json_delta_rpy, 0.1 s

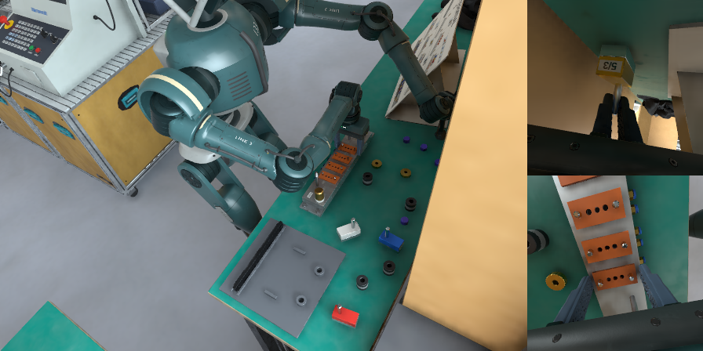R 347 103 42, 0 0 -100, -100 8 0, 64. L 635 379 61, 39 79 -47, -90 44 0, 9. Base. Camera 670 -676 961, -43 48 -76, 86 49 -17

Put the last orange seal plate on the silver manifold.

{"right": {"position": {"x": 0.7, "y": -1.0, "z": 10.6}, "rotation": {"roll": 0.0, "pitch": 0.0, "yaw": 1.0}, "grip": 0.64}, "left": {"position": {"x": 0.0, "y": -0.5, "z": 3.0}, "grip": 0.00}}
